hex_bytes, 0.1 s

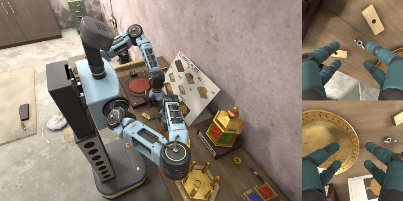R 77 797 544, -4 99 12, -33 -13 94, 42, tips 18 -29 131, 19 29 131, -19 29 131, -19 -29 131. L 31 801 681, 0 100 -4, 87 -2 -49, 42, tips 19 29 131, 19 -29 131, -19 -29 131, -19 28 131. Base. Camera 896, 0 74 67, 100 0 0

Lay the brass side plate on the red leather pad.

7C86B68147F97FD8319EF8008008008008008008008008008008008007D493C8457E17F79E29F9800800800800800800800800800800800800800800800
